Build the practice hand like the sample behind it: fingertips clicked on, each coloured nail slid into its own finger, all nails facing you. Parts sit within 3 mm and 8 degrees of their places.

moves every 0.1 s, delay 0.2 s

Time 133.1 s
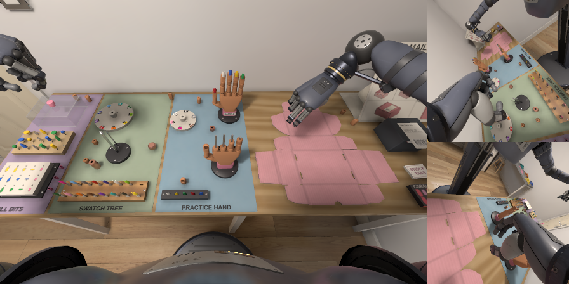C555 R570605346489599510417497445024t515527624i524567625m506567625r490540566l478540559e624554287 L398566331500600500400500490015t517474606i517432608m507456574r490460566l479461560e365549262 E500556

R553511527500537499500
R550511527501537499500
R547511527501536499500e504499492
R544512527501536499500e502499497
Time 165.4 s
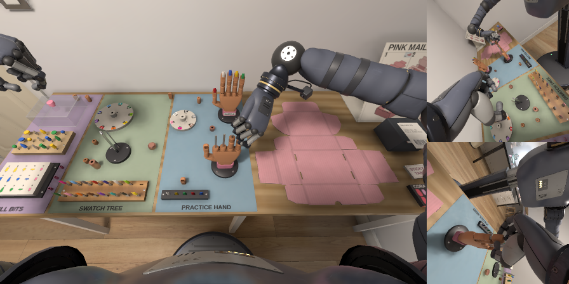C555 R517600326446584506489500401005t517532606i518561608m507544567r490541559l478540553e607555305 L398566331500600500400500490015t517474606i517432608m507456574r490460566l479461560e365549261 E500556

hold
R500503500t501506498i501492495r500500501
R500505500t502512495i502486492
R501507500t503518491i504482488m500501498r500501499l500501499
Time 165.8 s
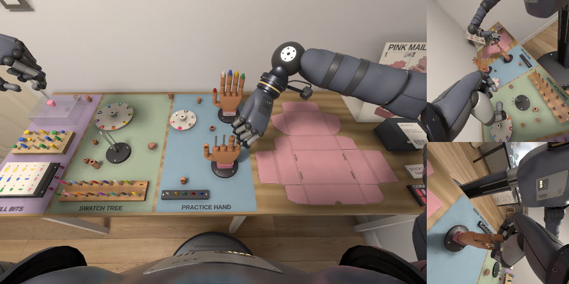C555 R517601326446584506489500401005t517532606i518561608m507544567r490541559l478540553e607556305 L398566331500600500400500490015t517474606i517432608m507456574r490460566l479461560e365549262 E500556

R501509500r500501498
R501512500i504482489m500500497l500501498
R500513500499500499500m500500498r500501498
R501512500t504517493e500501500
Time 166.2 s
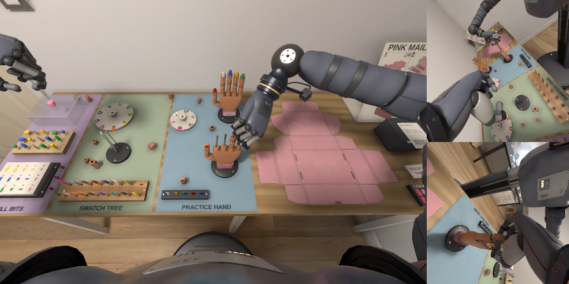C555 R517602326446584507489501401004t517533605i518560607m507545565r490542558l478541553e607556305 L398566331500600501400500490015t517474606i517432608m507456574r490460566l479461560e365549262 E500556

R502512500t503518492i503483491
hold
hold
hold
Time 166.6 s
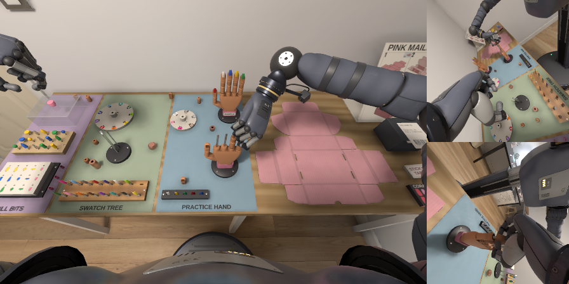C555 R517604326447584506489500401004t516533606i519559606m507545562r490543557l478541551e607556306 L398566331500600501400500490015t517474606i517432608m507456574r490460566l479461560e365549262 E500556

hold
R500510501
R500512501
R500513501
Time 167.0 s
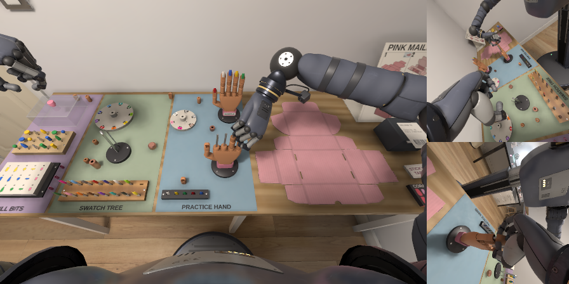C555 R517604326446584506489500401003t514533606i520558606m507546562r490543557l478541551e607556306 L398566331500600501400500490015t517474606i517432608m507456574r490460566l479461560e365549262 E500556

R501514501
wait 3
R500515502
R500516502
R500517501
R501518501
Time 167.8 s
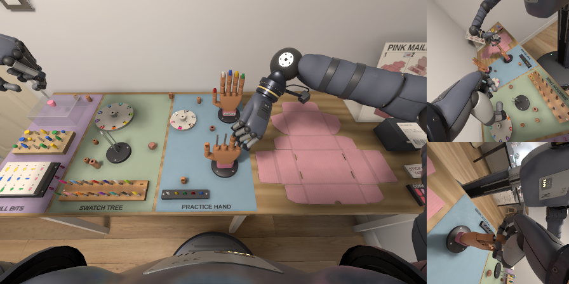C555 R517604326446584506489500401003t514533606i520558606m507546562r490543557l478541551e607557306 L398566331500600501400500490015t517474606i517432608m507456574r490460566l479461560e365549262 E500556

R501519502
hold
hold
R500517502t505517491i501487492m500499501r500500499
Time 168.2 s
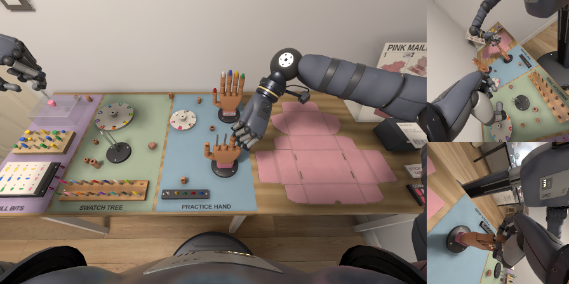C555 R517604326446584506489500401004t514533606i520558606m507546562r490543557l478541551e607557306 L398566331500600501400500490015t517474606i517432608m507456574r490460566l479461560e365549262 E500556

R500515502t505516492i501487493
R500512502t505515492i501488493
R500509501t505514493i500488494
R500505501i501489494
R500501501
